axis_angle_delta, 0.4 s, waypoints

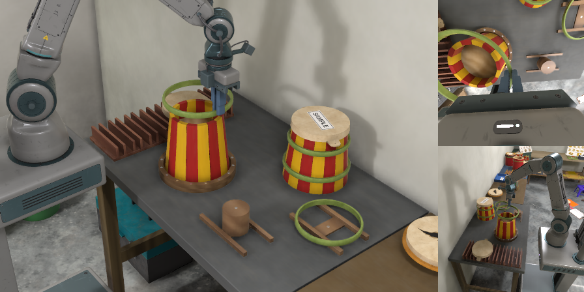R 438 -249 247, 0 0 -100, -3 -100 0, 6. Camera -479 -1368 1071, 53 65 -54, 77 -63 1

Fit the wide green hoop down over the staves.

position: 0.3 1.1 -2.2; rotation: 0.99 -0.04 -0.16 0.3; gripper: 0.0
